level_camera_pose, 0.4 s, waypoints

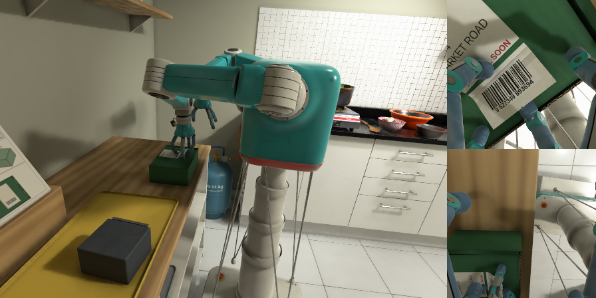R -78 331 1132, 0 100 0, 66 0 -75, 126, tips 0 -64 121, 84 0 118, 0 84 118, -70 0 119. L -126 412 968, 9 100 0, 8 0 100, 106, tips 0 60 123, 42 0 123, 0 -59 123, -3 0 120. Base. Camera 1303, 3 37 93, 100 -7 0
R481583533500600500566500425126t500500500i500500500m500500500r500500500 L468603492509600500508500600106t500500500i500500500m500500500r500500500 B500500500

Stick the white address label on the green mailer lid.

L469604492511599499508500600106i510500500r485500502
